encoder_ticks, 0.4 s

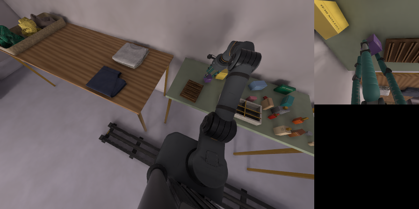R joints -6 4 57 62 -5 57 40, 764 74 79, 23 14 -96, -83 -50 -26, 58. Torso joints 759. Base. Camera -2 197 753, 42 20 -89, 43 -90 0
1984,2089,2693,2750,1988,2694,2505,58,759,0,0,2048

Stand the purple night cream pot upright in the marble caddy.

2007,2155,2545,2966,2014,2617,2548,52,759,0,0,2048
